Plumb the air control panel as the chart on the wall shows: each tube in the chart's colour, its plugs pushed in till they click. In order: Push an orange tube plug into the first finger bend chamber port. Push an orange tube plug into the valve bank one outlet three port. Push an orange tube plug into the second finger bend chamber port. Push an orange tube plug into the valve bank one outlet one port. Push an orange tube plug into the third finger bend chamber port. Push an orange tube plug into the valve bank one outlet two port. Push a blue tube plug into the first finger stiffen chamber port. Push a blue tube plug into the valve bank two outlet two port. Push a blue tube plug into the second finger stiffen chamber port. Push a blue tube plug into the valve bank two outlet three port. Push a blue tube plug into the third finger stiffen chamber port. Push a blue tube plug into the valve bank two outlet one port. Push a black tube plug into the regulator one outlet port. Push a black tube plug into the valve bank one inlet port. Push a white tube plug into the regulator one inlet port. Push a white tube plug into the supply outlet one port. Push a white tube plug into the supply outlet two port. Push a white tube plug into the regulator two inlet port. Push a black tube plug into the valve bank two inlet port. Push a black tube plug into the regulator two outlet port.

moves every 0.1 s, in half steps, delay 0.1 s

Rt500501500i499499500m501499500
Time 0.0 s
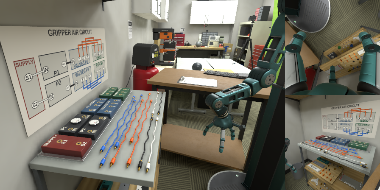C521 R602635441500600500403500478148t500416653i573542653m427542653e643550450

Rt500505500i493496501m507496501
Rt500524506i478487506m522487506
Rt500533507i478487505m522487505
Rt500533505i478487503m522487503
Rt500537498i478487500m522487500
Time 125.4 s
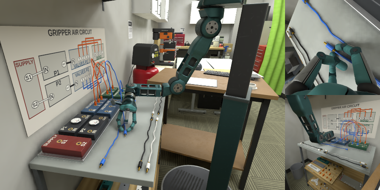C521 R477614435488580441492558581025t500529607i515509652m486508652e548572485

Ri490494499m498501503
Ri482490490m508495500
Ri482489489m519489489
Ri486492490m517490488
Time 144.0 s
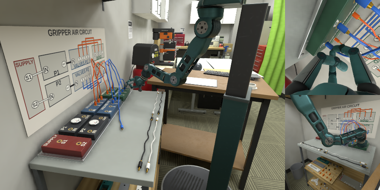C521 R465601572408537515462407500018t500529606i511506648m492505648e555570515

Rt500500498i506504501m491505502
Ri501500503m497502504
Ri498499503m500500504
Ri497498503
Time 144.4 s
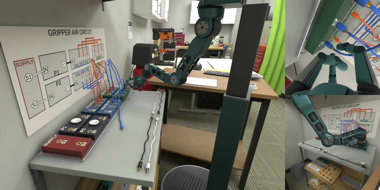C521 R465601572408537515462407500031t500529605i519511649m482510649e556570514

Rt500500501m502499501
hold
Rt500500502
hold
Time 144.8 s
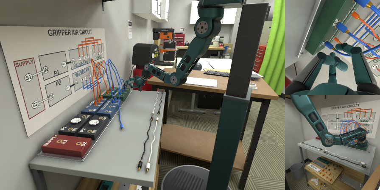C521 R465601572408537515462407500027t500529606i516509652m484509652e556570514

hold
R525496493496502499500
R550492481491504499500
R568500455477512494500
R572508428462518491500
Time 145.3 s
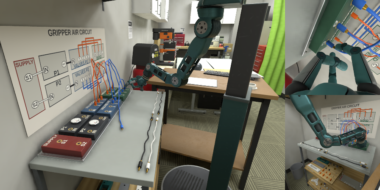C521 R472600569409539516461408505027t500529607i516509652m484509652e561573510

R554514409455524488500
R530514394453526487500
R509510382453526487500
R498504377453526487500
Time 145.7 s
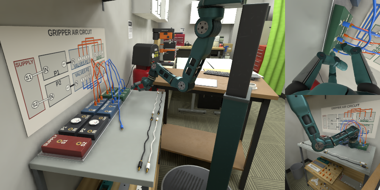C521 R482603552415550517458417536027t500529607i516509652m484509652e566577502

R493500373453528484500
R492498372452526481500
R489496375452524481500
R488496382453524480500
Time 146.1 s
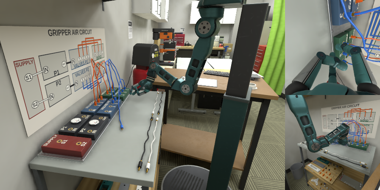C521 R481604523427567513461443572027t500529607i516509652m484509652e568578494

R487496386452522478500
R487496389451520476500
R490498388451518473500
R489496390451516473500
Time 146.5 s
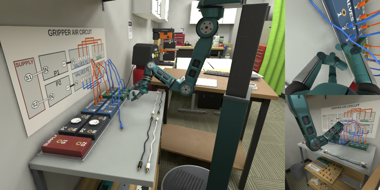C521 R480603502439579502467472590027t500529607i516509652m484509652e566578493

R490496393452514471500
R487498396454512468500
R483498403455510466500
R478498409456508465500
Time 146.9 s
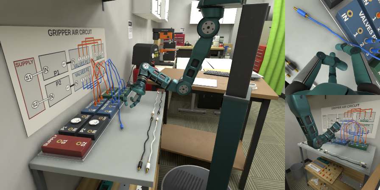C521 R479603479456588480475509596027t500529607i516509652m484509652e560577491

R474498418456506462500
R469498425459504461500
R470498435464502465500
R473504444467502470500
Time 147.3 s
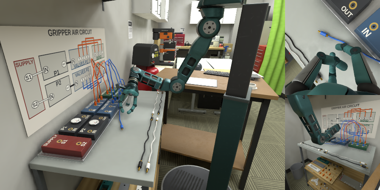C521 R474603461479587455487543589027t500529607i516509652m484509652e548573491

R481514460478502480500
R490522473486502488500
R496516485
hold
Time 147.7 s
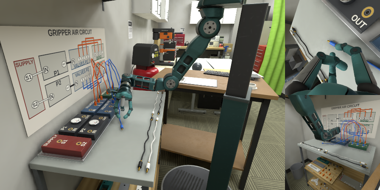C521 R471605451493581441497559581027t500529607i516509652m484509652e540568491

R500500500500500500500
hold
hold
R501514496501498508500
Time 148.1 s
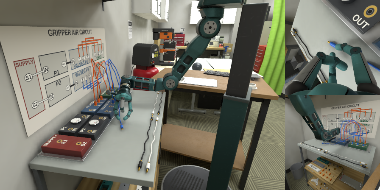C521 R470606451493580440498560580027t500529607i516509652m484509652e539568491

R501528491501496516500
R502534490501496513500
R500530493
R498524496
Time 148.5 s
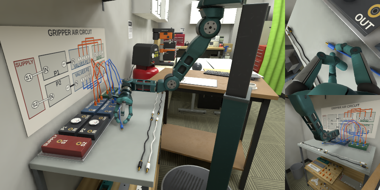C521 R471611449488580441491559581027t500529607i516509652m484509652e541569490

R496518499
R497512500
R500504500
Rm498501502
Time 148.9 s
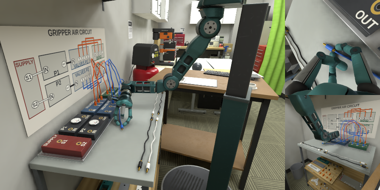C521 R470614449488580441491559580026t500529607i516509652m486508651e540569490

Rm497502503
Ri492495500m499501503
Ri482490490m508495500
Ri481489488m519489488
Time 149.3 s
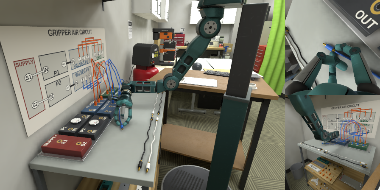C521 R470614449489580441491559581022t500529607i512507653m487508653e540569490

Ri485492489
Ri483490486
Rm512493491
Rt500500499i482489486m511494493
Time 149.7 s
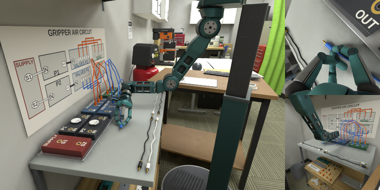C521 R470615449489580441491559581014t500529607i507504649m492505650e540569490

Rt500500498
Ri482489486
Ri482489486m510494494
hold
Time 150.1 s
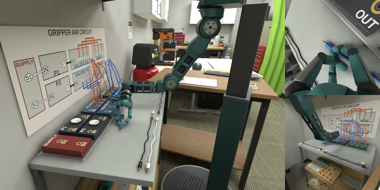C521 R470615449488580441491559581014t500529605i507504649m492505650e540569490

hold
R500478503503500502500
R502458504509502509500
R511462508522502520500
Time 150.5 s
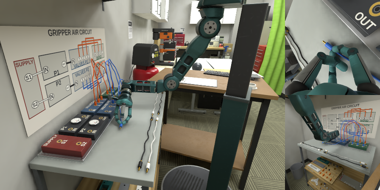C521 R470611449486581443490556582014t500529605i507504649m492505650e542570490

R521478515534502528500
R520484521540500530500
R510482527541496529500
R495476531543490525500
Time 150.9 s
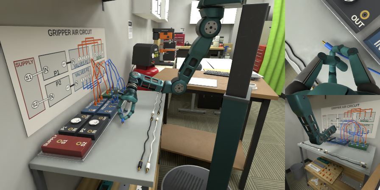C521 R473606454468588466481529594014t500529605i507504649m492505650e552574487

R486472534547486520500
R478468536547484516500
R478468536549484514500
R479472537549484514500
